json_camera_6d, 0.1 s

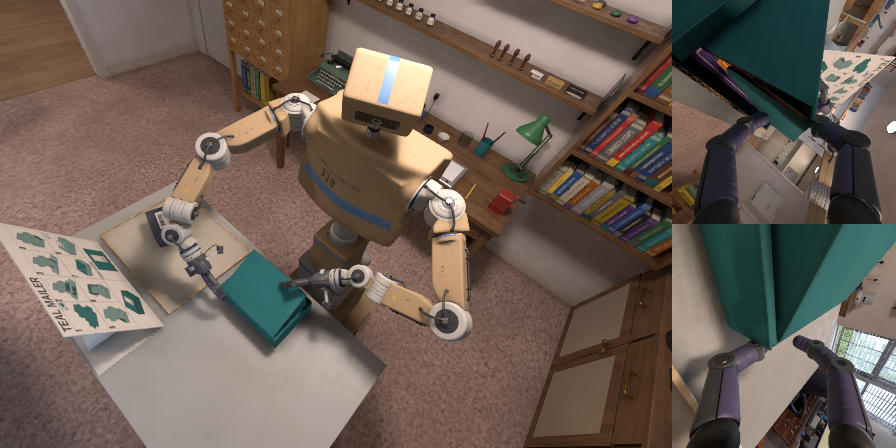R -362 226 971, 45 86 26, 58 -5 -82, 20, tips 0 -19 146, 0 18 147. L -151 187 969, -95 14 28, -30 -9 -95, 38, tips 0 29 146, 0 -25 146. Base. Camera 1932, 15 -59 -79
{"right": {"position": [-0.362, 0.226, 0.971], "rotation": [0.685, -0.515, 0.516, 0.575, -0.053, -0.816], "gripper": 0.020, "thumb": [0.000, -0.019, 0.146], "index": [0.000, 0.018, 0.147]}, "left": {"position": [-0.151, 0.187, 0.969], "rotation": [0.111, 0.986, -0.126, -0.298, -0.088, -0.951], "gripper": 0.038, "thumb": [0.000, 0.029, 0.146], "index": [0.000, -0.025, 0.146]}, "base": [0.000, 0.000, 0.000]}

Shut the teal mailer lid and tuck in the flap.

{"right": {"position": [-0.363, 0.226, 0.971], "rotation": [0.685, -0.514, 0.517, 0.576, -0.053, -0.816], "gripper": 0.020, "thumb": [0.000, -0.019, 0.146], "index": [0.000, 0.017, 0.146]}, "left": {"position": [-0.151, 0.193, 0.981], "rotation": [0.143, 0.984, -0.107, -0.321, -0.056, -0.946], "gripper": 0.017, "thumb": [0.000, 0.018, 0.144], "index": [0.000, -0.014, 0.143]}, "base": [0.000, 0.000, 0.000]}
